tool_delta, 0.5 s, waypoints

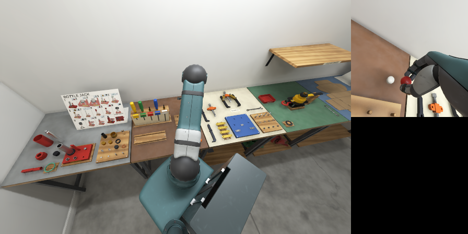R 108 754 750, 0 100 1, 14 -1 99, 20, tips 15 30 124, 21 65 125, 4 66 125. Base. Head -46 52. Camera 866, 0 79 62, 100 0 0

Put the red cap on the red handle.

R476408445501500505486t501509497i499494498m500497499 B500500500 E501500
